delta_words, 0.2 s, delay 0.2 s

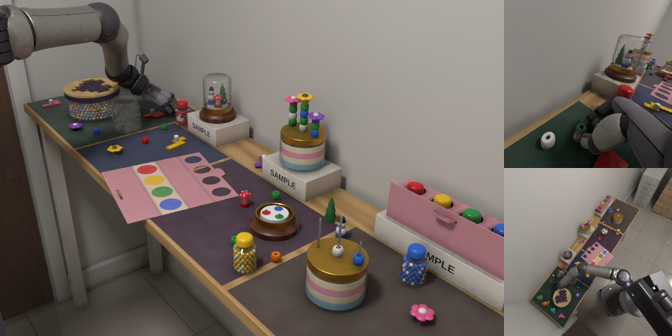R -226 595 1492, 37 79 49, 80 0 -60, 5, tips 13 26 104, 13 50 105, 5 37 59, -9 34 52. Base. Camera 609, 0 47 88, 100 -1 0

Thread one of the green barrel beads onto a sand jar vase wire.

R left 2 up 14 near 2 close 5t501514496i502487495m500500497r500501496 B500500500
